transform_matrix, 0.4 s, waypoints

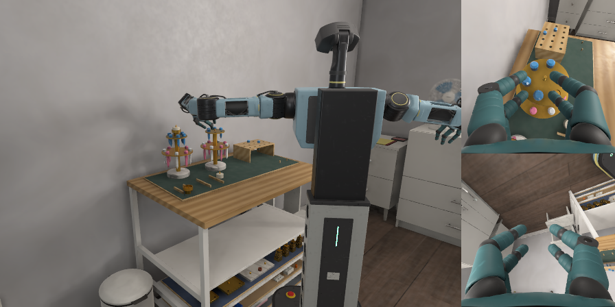R 401 -625 216, 37 18 -91, -45 90 0, 34, tips 18 -25 131, 19 25 131, -19 25 131, -19 -25 131. L 447 573 266, 67 -38 -64, -48 -88 1, 33, tips 19 25 131, 19 -25 131, -19 -25 131, -19 25 131. Base. Camera -1276 296 606, 96 9 -28, 9 -100 0
right matrix: -0.815 -0.446 0.371 0.401 -0.408 0.895 0.181 -0.625 -0.412 -0.004 -0.911 0.216; gripper: 0.034; thumb: 0.018 -0.025 0.131; index: 0.019 0.025 0.131; middle: -0.019 0.025 0.131; ring: -0.019 -0.025 0.131
left matrix: 0.558 -0.484 0.674 0.447 -0.304 -0.875 -0.377 0.573 0.772 0.006 -0.635 0.266; gripper: 0.033; thumb: 0.019 0.025 0.131; index: 0.019 -0.025 0.131; middle: -0.019 -0.025 0.131; ring: -0.019 0.025 0.131
base: 0.000 0.000 0.000

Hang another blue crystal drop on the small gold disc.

right matrix: -0.815 -0.446 0.371 0.400 -0.408 0.895 0.181 -0.625 -0.413 -0.004 -0.911 0.216; gripper: 0.033
left matrix: 0.645 -0.353 0.678 0.519 -0.238 -0.936 -0.261 0.535 0.726 0.007 -0.688 0.285; gripper: 0.032; thumb: 0.019 0.024 0.131; index: 0.019 -0.024 0.131; middle: -0.019 -0.024 0.131; ring: -0.019 0.024 0.131
